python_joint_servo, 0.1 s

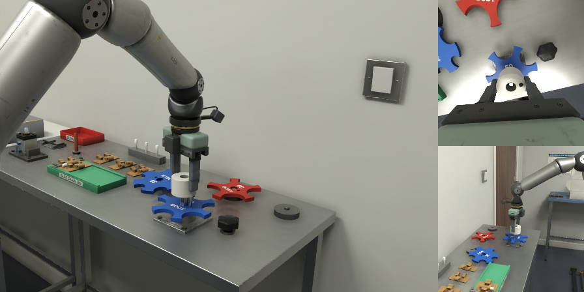R joints 25 33 34 94 -21 59 -154, 581 -2 99, 1 0 -100, -19 -98 0, 57. Torso joints 472. Base. Camera -113 -629 465, 76 58 -29, 62 -79 4
arm.servo_j([0.433, 0.572, 0.596, 1.641, -0.361, 1.034, -2.680])
arm.gripper.move(0.057)
torso.move(0.472)
base.move(0.000, 0.000, 0.000)

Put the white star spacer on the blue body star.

arm.servo_j([0.426, 0.598, 0.584, 1.663, -0.379, 0.991, -2.667])
arm.gripper.move(0.046)
